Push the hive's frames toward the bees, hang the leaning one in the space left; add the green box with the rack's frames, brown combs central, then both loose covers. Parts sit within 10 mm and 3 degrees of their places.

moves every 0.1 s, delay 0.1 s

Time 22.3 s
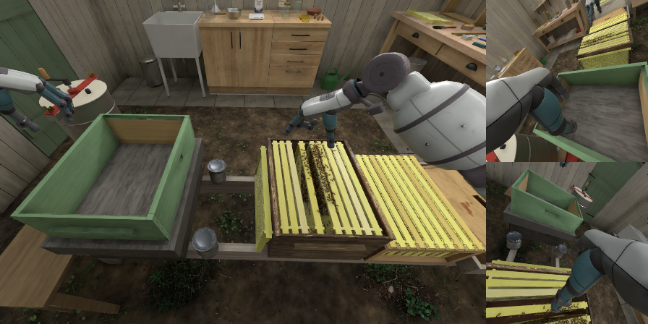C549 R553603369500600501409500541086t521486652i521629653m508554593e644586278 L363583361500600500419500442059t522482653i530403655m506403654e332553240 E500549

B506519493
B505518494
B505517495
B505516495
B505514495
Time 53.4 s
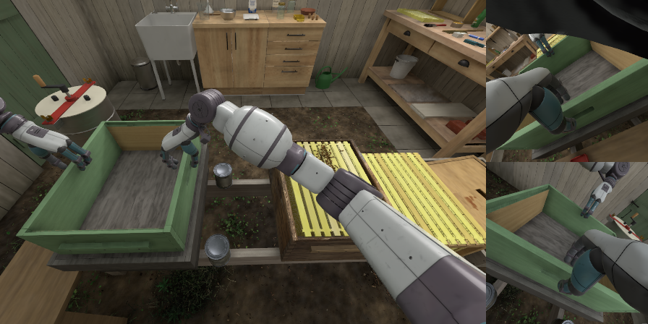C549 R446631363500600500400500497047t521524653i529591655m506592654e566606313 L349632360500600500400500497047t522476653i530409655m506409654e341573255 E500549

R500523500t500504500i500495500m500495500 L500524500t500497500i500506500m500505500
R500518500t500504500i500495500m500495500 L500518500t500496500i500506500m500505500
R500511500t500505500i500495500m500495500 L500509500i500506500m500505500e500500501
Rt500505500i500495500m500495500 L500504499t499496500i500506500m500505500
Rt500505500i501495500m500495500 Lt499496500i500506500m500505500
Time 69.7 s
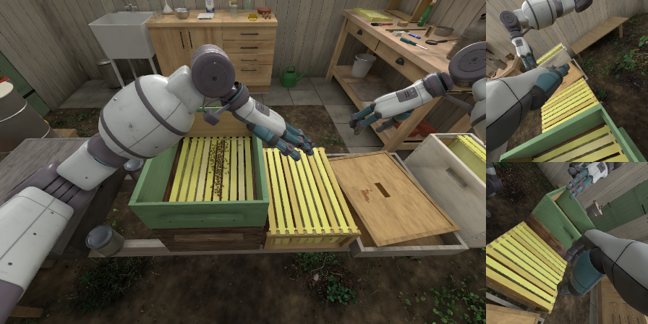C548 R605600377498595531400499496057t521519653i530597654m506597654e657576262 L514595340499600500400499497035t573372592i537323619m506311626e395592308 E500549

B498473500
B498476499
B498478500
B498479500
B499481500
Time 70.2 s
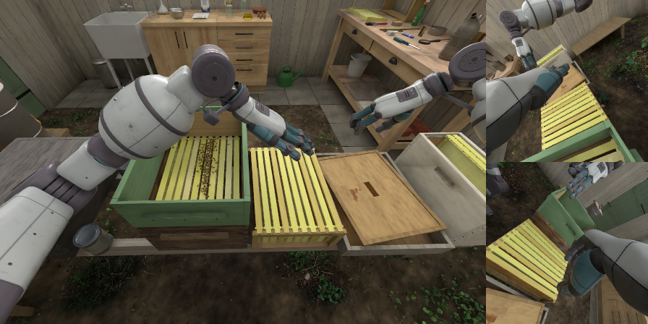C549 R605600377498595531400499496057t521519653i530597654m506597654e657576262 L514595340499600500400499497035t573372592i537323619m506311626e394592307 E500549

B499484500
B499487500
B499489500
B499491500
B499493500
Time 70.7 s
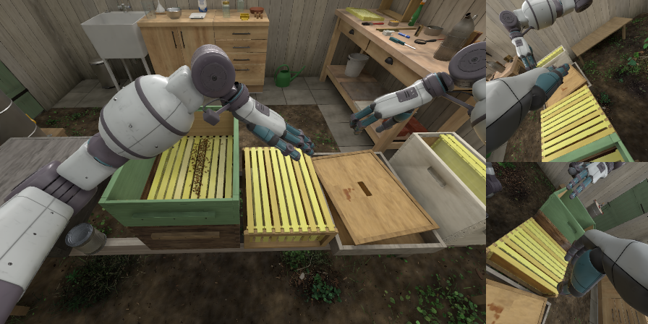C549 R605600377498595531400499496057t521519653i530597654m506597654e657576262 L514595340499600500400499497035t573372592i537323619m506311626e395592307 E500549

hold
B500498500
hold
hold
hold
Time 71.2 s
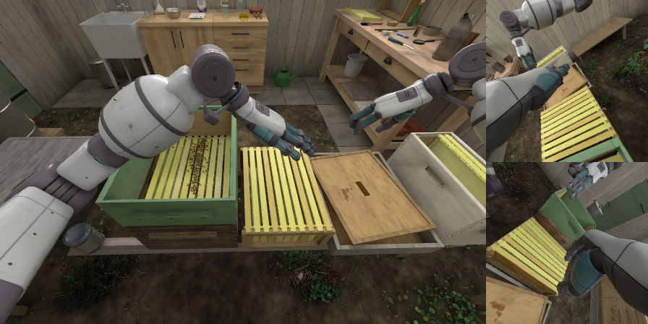C549 R605600377498595531400499496057t521519653i530597654m506597654e658576262 L514595340499600500400499497035t573372592i537323619m506311626e395592307 E500549

hold
R492505501499500500500t500502500i500498500m500498500 L502510495503500501500
R482510502498500500500t500505500i500495500m500495500 L505523490507499502500
R471517503497500500500t500505500 L507537484511499502500i500500501
R464519504496500500500t500505500i500496500m500495500 L508543480514498502500
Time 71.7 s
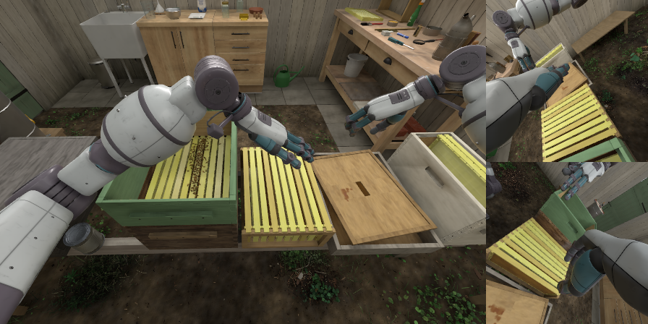C549 R601603378498596529400499496051t521522653i530593654m506593654e656578263 L516601337498600506400498495035t573372592i537323619m506311626e394594306 E500549

R459523504495500500500t500504500i500496500m500495500 L509549477515498503500
R457524505495500500500t500504500i500496500 L511551476516498503500
R457525505495500500500t500503499i500498500m500499500 L512553476517499504500t499500500
R457525505495500500500t501512498i500493499m500497499 L511553476517499503500
R457524504495500500500t499500500i500501500m500501500e480513519 L510553476517499503500
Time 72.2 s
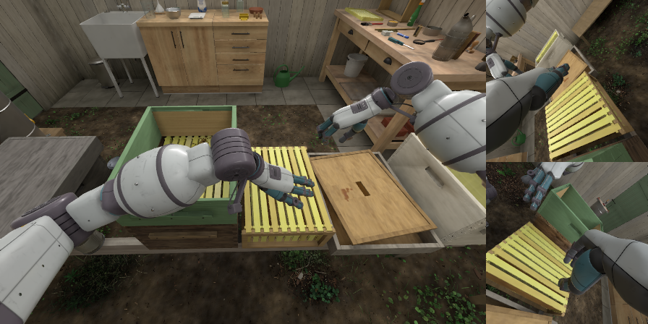C549 R579615379498598521400499496039t522529653i530588654m506588654e648586272 L521626327491594533401494491035t572372592i537323620m506311626e393607296 E500549

R457525504496501500500t500505499i500496499m500497499 L507554476517499503500
R457525505496501500500t499495501i500502501m500500501 L503555476518498504500
R456526504495500500500 L498556477519498504500
R456524505495500500500t500496501 L493554478520499504500e491527455
R456524505495500500500 L487553480520499504500e486521454
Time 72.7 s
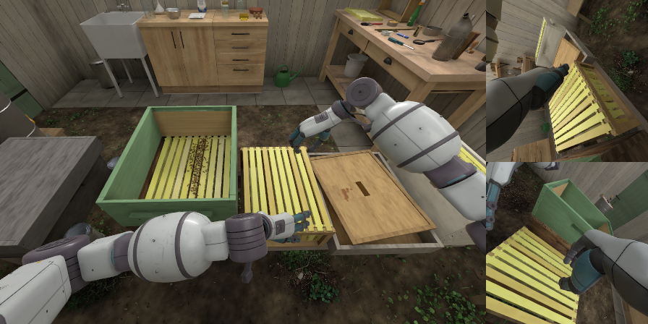C549 R557628381499599512400499497037t521529653i530587655m506587655e636594282 L522653317483579559402491484035t572372592i537323620m506311626e394624278 E500549

R457525505496500500500 L481552481519499504500e483517453
R457526504496500500500 L476551483519498504500e481513452
R458527504496500500500 L472549485520498504500e480509454
R458527504497500500500 L468547487520498505500e480505457
R458528503497500500500 L464546488520499505500e481502460
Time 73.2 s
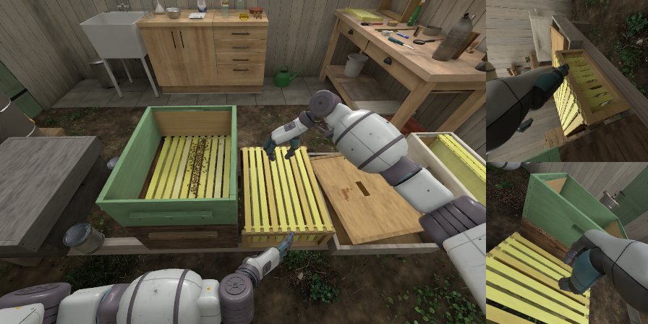C549 R535641383499600503400499497038t521529653i530587655m506587655e621602292 L511677310476554581403492476035t572372592i537323620m506311626e387633254 E500549

R459530503 L461545489519498505500e484500465
R462532502499500500500 L460545489519498505500e488500470
R467536501 L461544490519498505500e494502476
R476541501 L462545491519498505500e500504482
R486545501 L465544496518498504500e506507489
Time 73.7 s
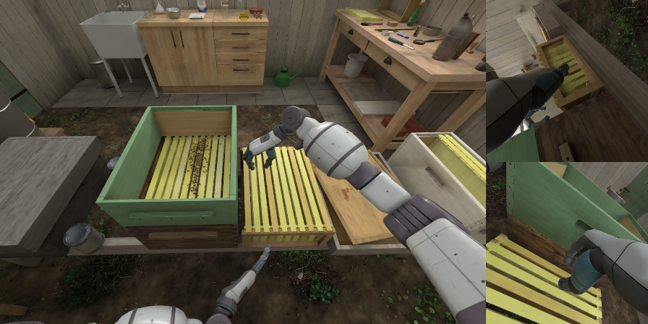C549 R516658384499600500400499497038t521529653i530587655m506587655e606609297 L492698305469522592405493470035t572372592i537323620m506311626e380633237 E500549

R494544500 L474540509514499503500e513509499
R498540500 L485534521509499503500e517510507
R499531500 L495523525505499502500
R500522500 L500515520
R501511500 L502506511
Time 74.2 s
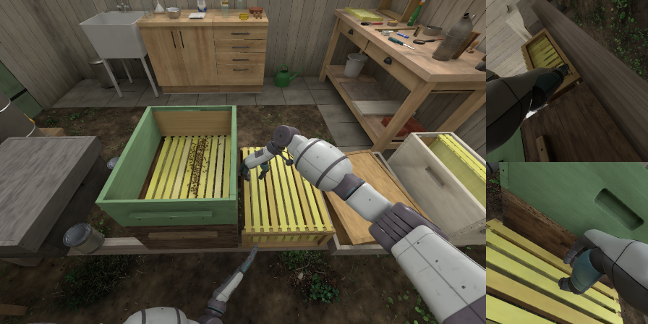C549 R513678384499600500400499497038t521529653i530587655m506587655e599615295 L482714311466503594406495467035t572372592i537323620m506311626e386638237 E500549

L501502504
R500500500
hold
R500502500 L500500501
R500507501 L501500507
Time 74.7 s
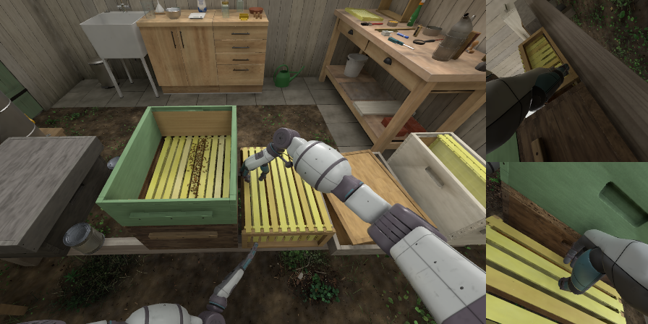C549 R513679384499600501400499497038t521529653i530587655m506587655e598616295 L483715313466503594406495467035t572372592i537323620m506311626e388638238 E500549

R500513501 L502500513
R499515501 L501499516
R500513501 L500500514
R501513499 L498500512
R501514499i500501500 L498501512
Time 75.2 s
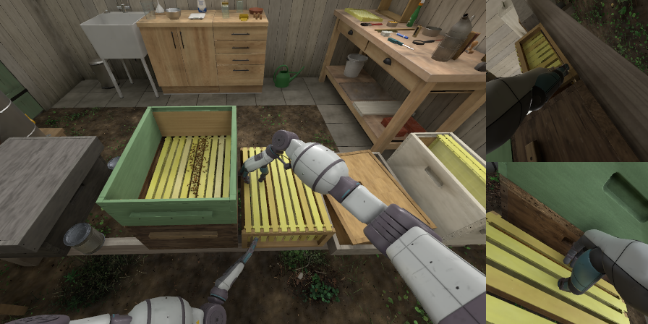C548 R513683386499600501400499497039t522528653i530586655m506587655e596617296 L483715319466503594406495467035t572372592i537323620m506310625e389638241 E500549

R501515498t499502500 L497500512
Rt499502500 L497500512m500502503
Rm500501500 L497498511
R502515498t499503500i500503501 L498496509
L500492507m500505507
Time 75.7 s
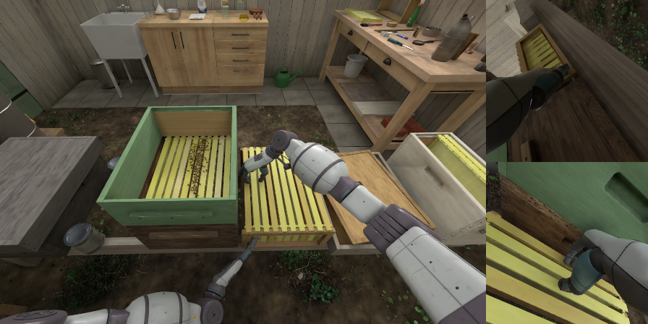C548 R513683386500600501400500497039t521527653i530586654m506587655e596617296 L482715322470503595405495470037t572372592i537323620m507306621e387637243 E500549

Rt499504500 L500488507m499506507e499499502
L500485506m497507508
Ri501503501 L500484506m495507508
L500485506m494507508
Ri501503501 L499486506m493508509
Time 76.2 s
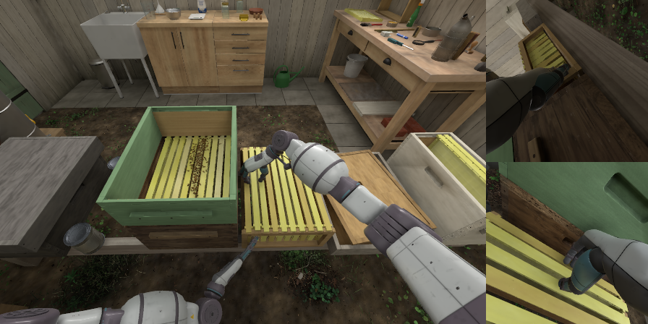C548 R513683385500600501400500497039t521528653i530586654m506587655e596617296 L482709322471504596405493471037t572372592i537323620m512308622e384635244 E500549

Rt500504500i500504501 L499488506
Rt500504499 L499490506m492508510
L499493506m491509510
Lm490509510
Lm490508509
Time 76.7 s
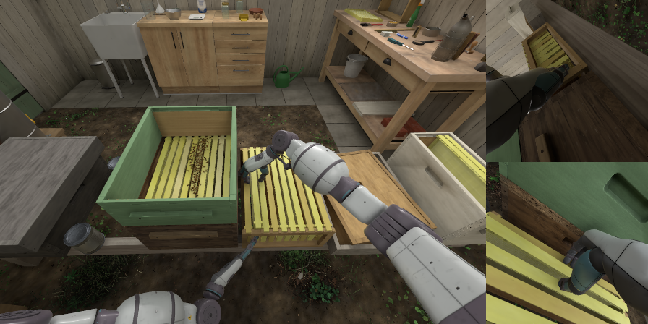C548 R513683385499600501400499497039t521528653i530587655m506587655e596617296 L483705321471504596404493471036t572372592i537323620m509309624e381633243 E500549

Rt501504500 Lm491509509
hold
Ri500503500 Lm494509509
Lm495509509
Rt501505500
Lm496509509
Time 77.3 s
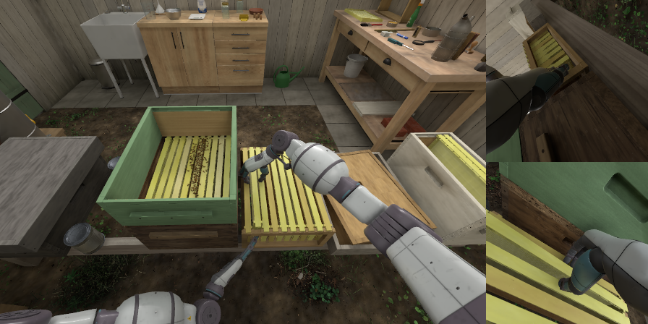C548 R513683385500600501400500497039t521528653i530588654m506587655e596617296 L483705321472503596404493472036t572372592i537323620m504310625e381633243 E500549

R501514499i500498501m500496500
R500513499t500506500i500497501m500495500 Lm497509509
R500512499i500496500m500495500 Lm497508509
R501511499i500494500m500495500
R501510499t500508500i500494500m500495500
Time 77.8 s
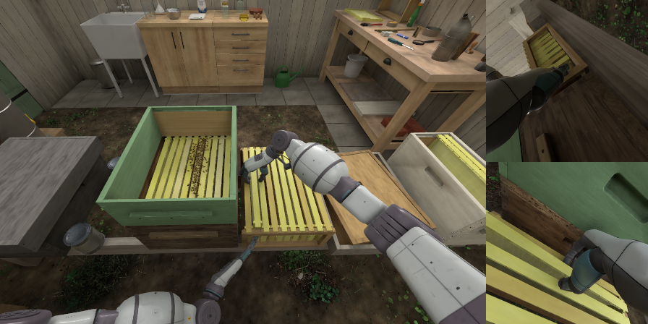C548 R513683385500600501400500497035t521529654i530585655m506582655e596617295 L483705321472503596404493472036t572372592i537323620m506310625e381633243 E500549

R501509499t501508499m500495500 Lm496509509
R501508499t501508500i500493500m500495500
Rt501508499i500494499m500499499 Lm496509509
R501507499t500507499i500493499m500500499
Rt500505499i500499499 Lm496510510
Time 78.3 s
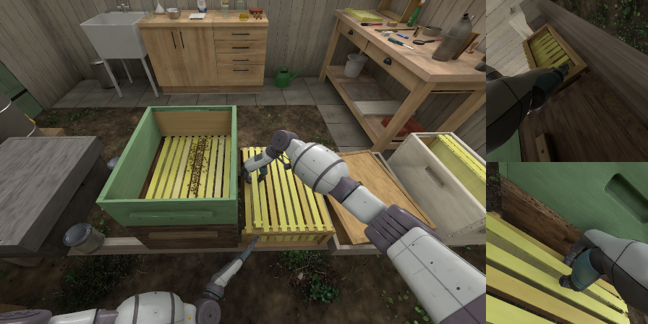C548 R513682385500600501400500497023t521535654i530578655m506578655e597617295 L483705320472503596404493472036t572372592i537323620m506310625e381633243 E500549

Rt502515496i500491497m500493498
Rt503529490i499481493m500488496
Rt505539484i499474490m501485494
R501505499t505538485 L498498505
R501503500t505537485 L498498499
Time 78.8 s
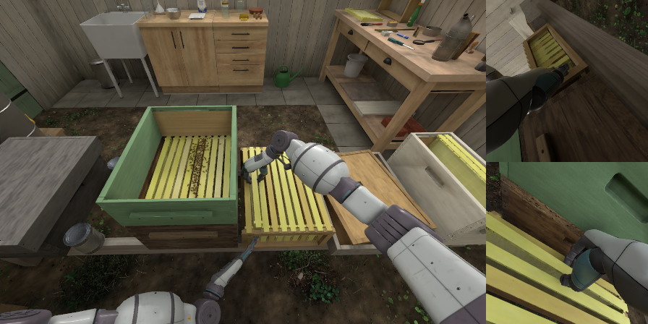C548 R513683385500600501400500497019t521538653i530577654m506577654e597617295 L483705320472503596404493472035t572372592i537323620m506311626e381633243 E500549

R501500499 L499499490
R501496498501500500500 L500500481m496508509
R501489497503500500500 L508503476m499506506e510509489
R500480497506500500500 L521506476m502495495
R500471497506500501500e517493496 L535509483m503492491
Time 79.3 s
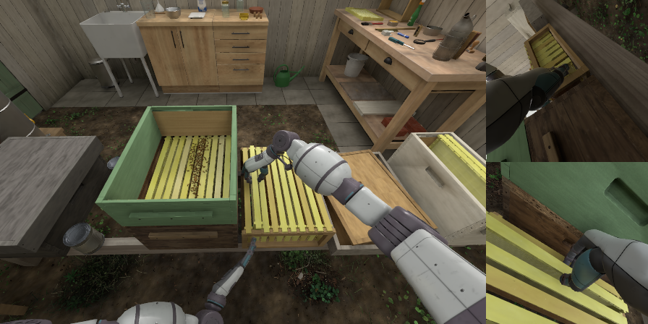C549 R513680383500600503400500497019t521538653i530577654m506577654e599617293 L484705312467503594406494468031t572372592i537323620m503320636e382635238 E500549

R500464498e516490501 L544512490m503492492
R500454500e513486506 L549511497m502496496
R500448501e510484509 L550512499m501498498
R500444500e509482510 L546511500
R500442500e508481511 L541511501
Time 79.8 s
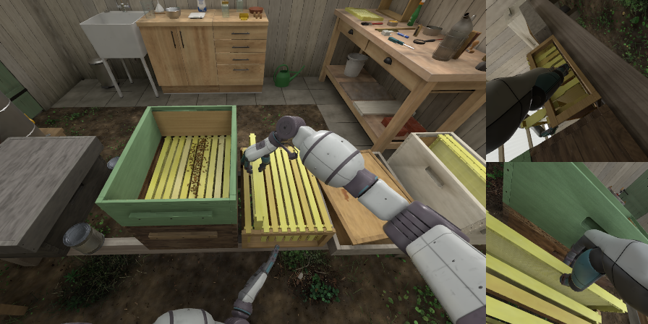C549 R513659383499600508400499497019t521538653i530577654m506577654e606612294 L507711309466503594406495466035t572372592i537323620m506311626e401645237 E500549

R500442500e507481512 L531509505
R500442501e506480513 L519507512
R500444501e505479514 L509506515
R501442501 L503504514
R502442501 L501502508
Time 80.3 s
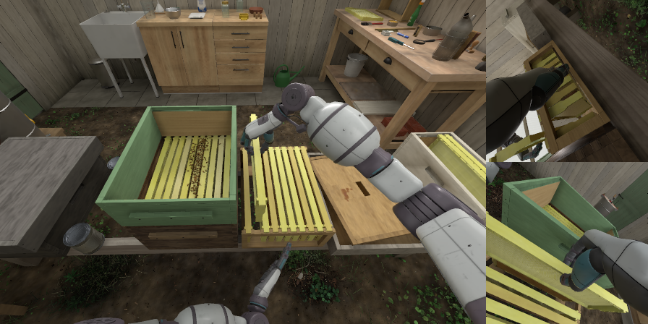C549 R513629383499600508400499497019t521538653i530577654m506577654e610602300 L519715313466503594406494466035t572372592i537323620m506310626e415650240 E500549

R502442501 L500500504
R502443501
R502443501
R499443501
R494443501
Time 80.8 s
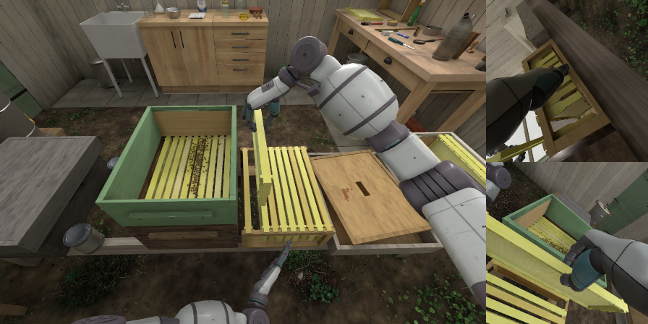C549 R515600384499600508400499497019t521538653i530577654m506577654e610590307 L519715315466503594406495466035t572372592i537323620m506310626e416650241 E500549

R483447501
R470454501
R457467500e471479523
R449480500
R445491500
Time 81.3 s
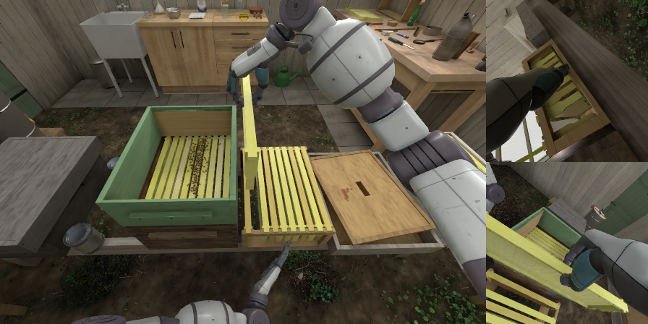C549 R501578384499600507400499497019t521538653i530577654m506577654e601579318 L519715315466503594406495466035t572372592i537323620m506310626e416650241 E500549

R443498499
R443500499
R443501499
R443501499
R442500499
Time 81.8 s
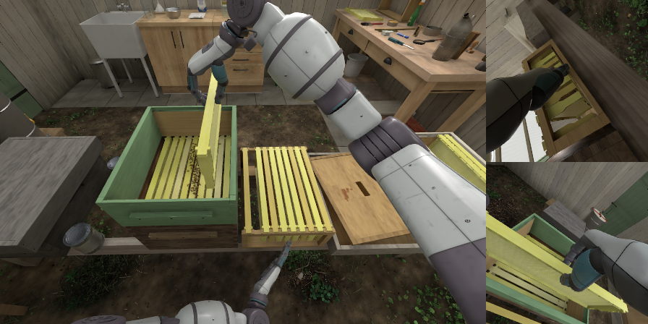C549 R472577384499600507400500497019t521538653i530577654m506577654e580576326 L519715315466503594406495466035t572372592i537323620m506310626e416650241 E500549

R443500499
R443501499e458490508
R443501499
R443500499
R443501499
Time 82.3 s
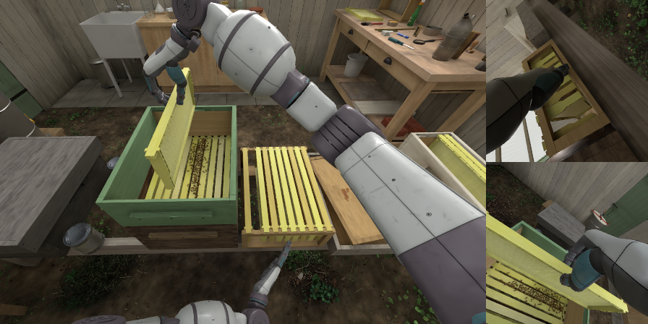C549 R442578383499600507400500497019t521538653i530577654m506577654e557571331 L519715315466503594406495466035t572372592i537323620m506310626e416650241 E500549

R444501500e459481503
R448500499e469470505
R456500500e477464505
R466500500e483468504
R476499501e488474503
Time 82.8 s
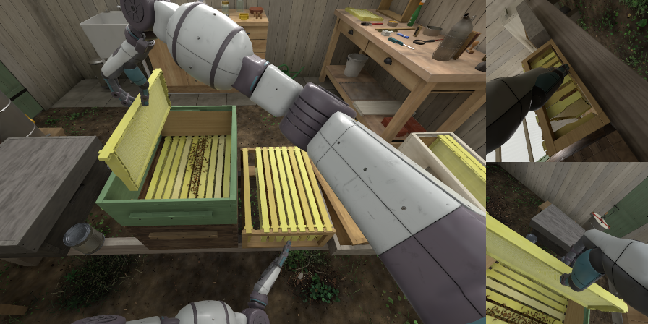C549 R416579383500600507400500497019t521538653i530577654m506577654e538560333 L519715315466503594406495466035t572372592i537323620m506310626e416650241 E500549

R486500500e494484502
R494499501
hold
hold
hold
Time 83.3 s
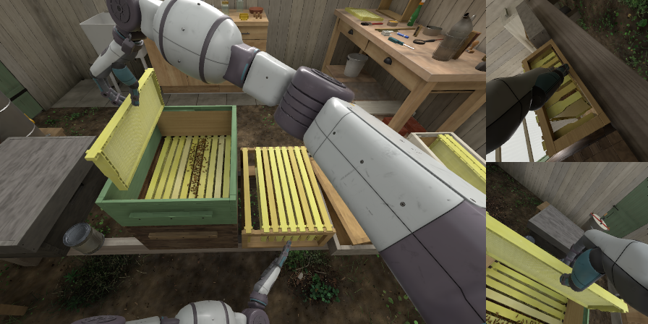C549 R411579383499600507400499497019t521538653i530577654m506577654e534552333 L519715315466503594406495466035t572372592i537323620m506310626e415650241 E500549

hold
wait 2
R501498499
hold
hold
R500499500
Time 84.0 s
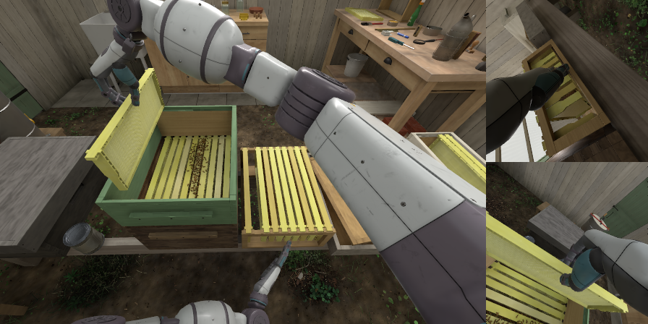C549 R411578382499600507400499497019t521538653i530577654m506577654e534552333 L519715315466504594406495466035t572372592i537323620m506310626e415650241 E500549

R500500500
R499506500e502495501
R499513499501500499500e506492501
R500520500e506492502
R500525499500500499500e506494501
R500532500e506495501
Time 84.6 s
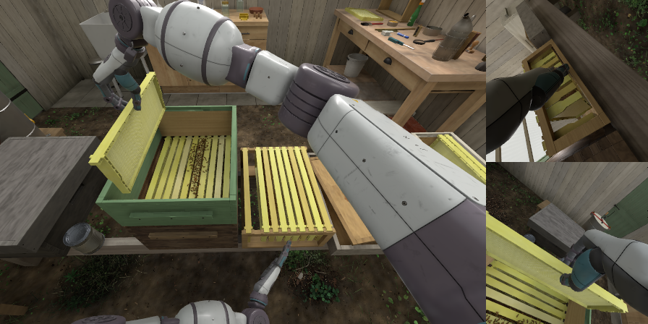C549 R410584382500600508400500497019t521538653i530577654m506577654e536550334 L519715315466503594406495466035t572372592i537323620m506310626e416650241 E500549

R500537500499500500500e506494501
R501543500e504501501
R501543500e502512499
R500541500499500500500e500519497
R500537499e499520497
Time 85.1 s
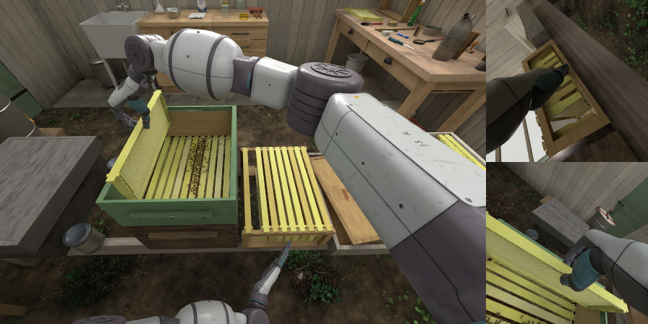C549 R410603382501600507400501497019t521538653i530577654m506577654e538550334 L519715315466504594406495466035t572372592i537323620m506310626e416650241 E500549

R500529499e499518497
R500521498e500513498
R500514499e501507498
R500510499e500505499
R500507499e499504499
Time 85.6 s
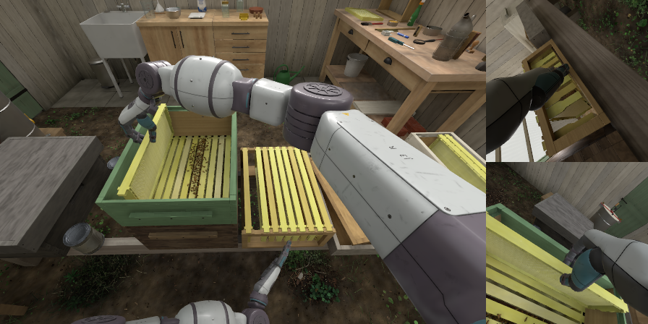C549 R410618382501600506400501497019t521538653i530577654m506577654e537558333 L519715315466504594406495466035t572372592i537323620m506310626e415650241 E500549

R500507500e499504499
R500506502e498503499
R500506503e498504499
R500506501e500503499
R500506498501500501500e502503500
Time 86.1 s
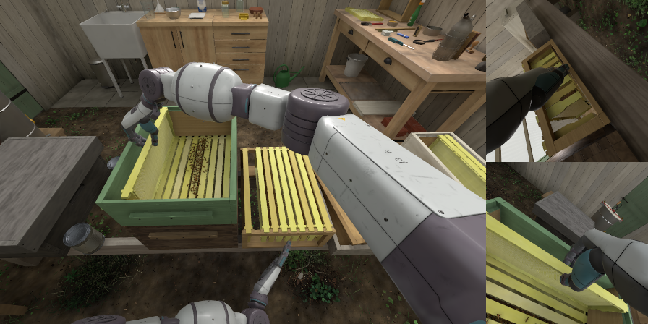C549 R410622383501600506400501497019t521538653i530577654m506577654e536560332 L519715315466504594406495466035t572372592i537323620m506310626e416650241 E500549

R500505498
R500504499502500500500
R500503500
hold
hold
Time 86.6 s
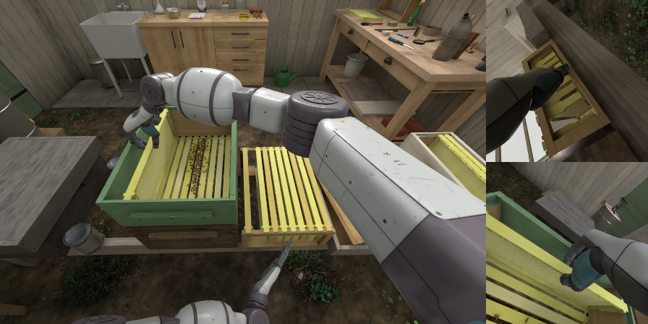C549 R410625383500600508400500497019t521538653i530577654m506577654e537562332 L519715315466504594406495466035t572372592i537323620m506310626e416650241 E500549

hold
Rt503528491i500481493m500489496
Rt501510498i500493498m500496499
R502499500t500499500i499500500m500501500
R503498500i499501500
R504496500i500501500
R504492500t500500499i500501500m500501500
R503481500t500498500i500502500m500503500
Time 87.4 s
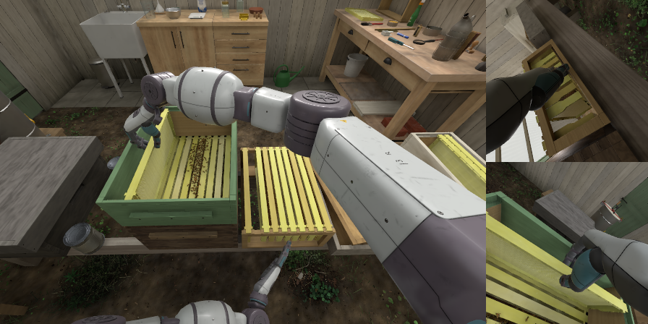C549 R411624383500600508400501497024t521535653i530579655m506579655e538561332 L519715315466504594406495466035t572372592i537323620m506310626e416650241 E500549

R505471500t500494499i500506499m500507499
R517467500499500500500t500493500i500508499m500508499e519482505
R532472501i500506500m500505500e534484505
R547483501t500498501e546491504
R555494501498500500500e552499501
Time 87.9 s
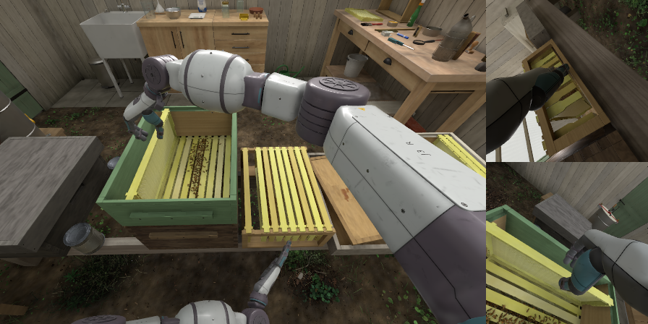C549 R418612383500600508400500497038t521529653i530587654m506587654e546555334 L519715315466503594406495466035t572372592i537323620m506310626e416650241 E500549

R558500501e553503498 L500500500
R557500501498500500500e552503495
R557499500498500500500e551503493
R557499500e549503491
R557500501498500500500e547503489
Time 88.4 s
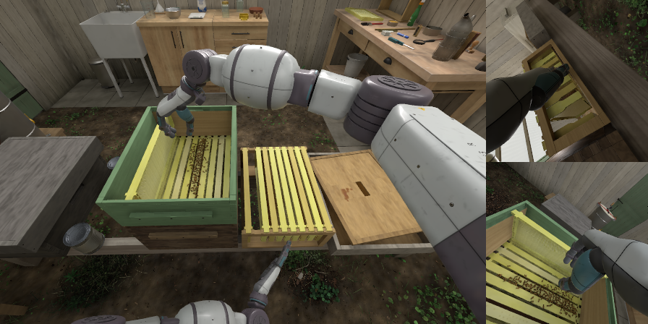C549 R446609383500600507400500497039t521528654i530587655m506588654e573555333 L519715315466504594406495466035t572372592i537323620m506310626e415650241 E500549

R557500501498500500500e546501487
R558500501e545501486
R557500501498500499500e542502485
R557499501497500499500e541501483
R556499500e539501482
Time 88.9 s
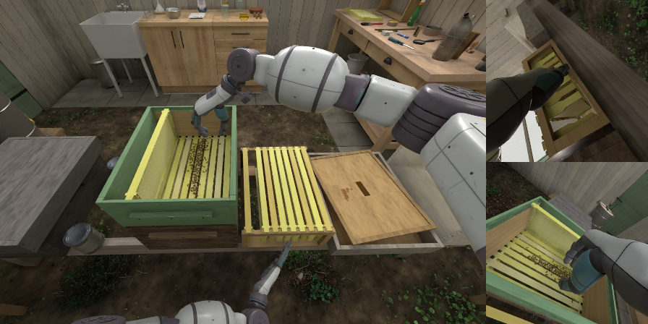C549 R475609384499600505400500497039t521528654i530587655m506588654e597556326 L519715315466504594406495466035t572372592i537323620m506310626e415650241 E500549

R557499501498500500500e539500480
R557500501498500500500e537500480
R557500502e535499479
R556503501498500500500e533501479
R554508501e530503479
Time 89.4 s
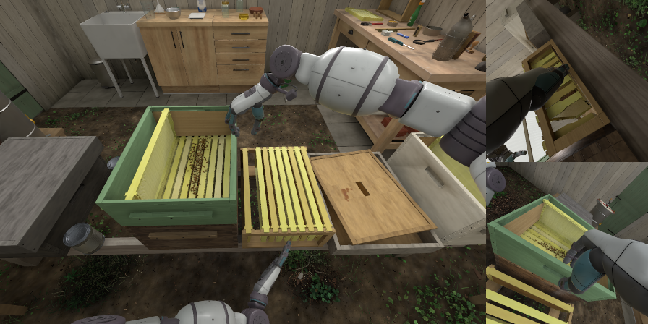C549 R505609384499600502400499497039t521528654i530587655m506588654e617556316 L519715315466504594406495466035t572372592i537323620m506310626e415650241 E500549

R552519500e526508479
R545530501499500499500e520512481
R539538501e515514484
R531548500e510518487
R527549501e507519488
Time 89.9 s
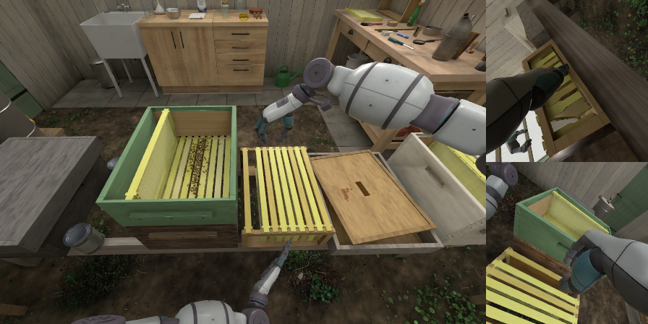C548 R529620385499600501400499497039t521528654i530587655m506588654e630561306 L519715315466504594406495466035t572372592i537323620m506310626e415650241 E500549

R525550501e504520490
R525550501e503520490
R525551500e502520491
R523551500e500520492
R519553500e496522494
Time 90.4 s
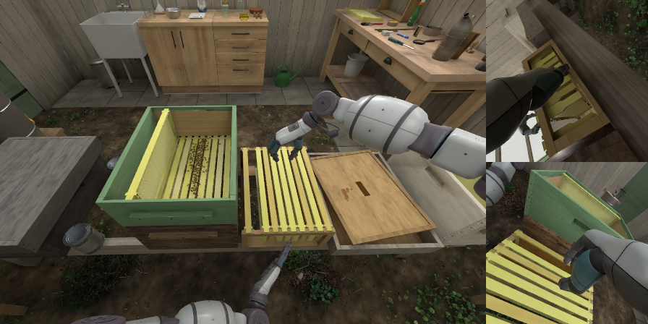C549 R543645385499600500400499497039t521528654i530587655m506588654e632571300 L519715315466504594406495466035t572372592i537323620m506310626e415650241 E500549

R514553501e492522497
R508552500e490522499
R503548500e488521501
R501538500
R500526501
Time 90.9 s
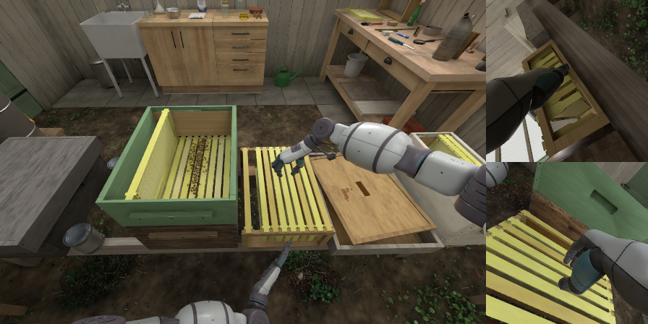C549 R549672385499600500400499497039t521528654i530587655m506588654e628582298 L519715315466504594406495466035t572372592i537323620m506310626e415650241 E500549

R500514500
hold
hold
hold
R500507500 L501500505
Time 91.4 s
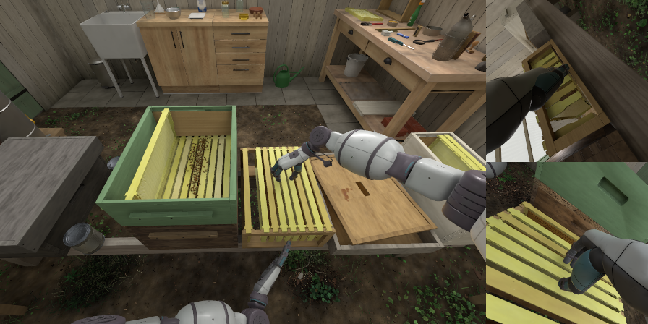C549 R549679385500600500400500498039t521528654i530587655m506588654e626586299 L519715315466503594406495466035t572372592i537323620m506310626e415650241 E500549

R500513501 L502499510
R499516501 L501499513
R499512501 L500500512
R500512499 L498501512
R501513499t499502499 L497501512
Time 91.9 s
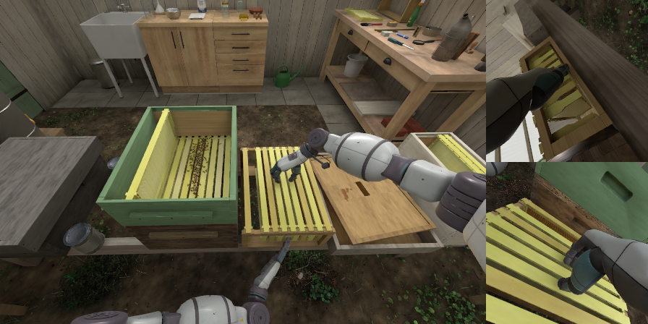C548 R549683387500600501400500498040t522527654i530587654m506588654e624588300 L519715320466503594406495467036t572372592i537323620m506310625e416650243 E500549

R501514498 L497500512
L497500513m501502503
R502513497t499504500 L498498511m501504505
Rm499500500 L498495509
L499492507
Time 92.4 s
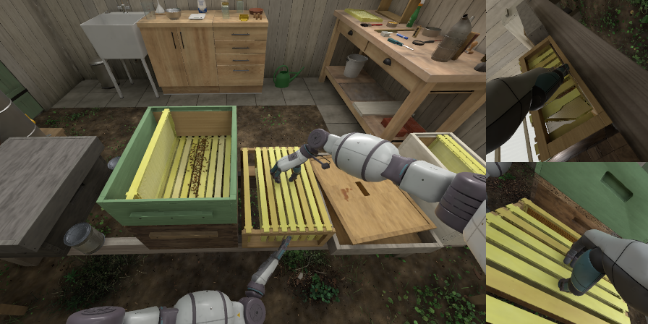C548 R549683386500600501400500498040t521527653i529586654m506587654e624588300 L518715323470503595405495470037t572372592i537323620m507306621e415649246 E500549

Rt500505500i501502501 L499489507m499506507
L500486506m496507508e500500501
L500484506m495508510
L500484506m494508510
Rt501505499 L499486505m493509511
